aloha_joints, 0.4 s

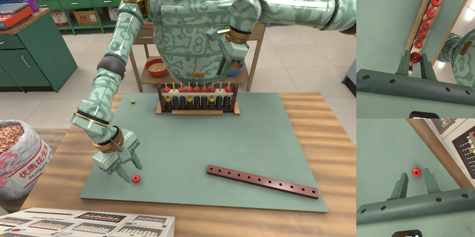R joints 69 12 -32 52 84 -116 -3, 649 -183 66, 12 22 -97, 87 -50 0, 36. L joints 98 40 -81 132 124 -99 43, 344 80 184, 4 -26 -97, -99 -17 0, 23. Torso joints 338. Base. Camera 902 6 563, -68 -11 -73, -8 99 -8
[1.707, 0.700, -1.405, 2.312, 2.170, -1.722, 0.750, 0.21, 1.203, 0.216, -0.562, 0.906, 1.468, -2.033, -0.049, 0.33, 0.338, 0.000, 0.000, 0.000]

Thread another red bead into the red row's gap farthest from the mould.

[1.619, 0.705, -1.439, 2.328, 2.046, -1.693, 0.737, 0.00, 1.178, 0.206, -0.572, 0.861, 1.412, -1.945, -0.120, 0.33, 0.338, 0.000, 0.000, 0.000]
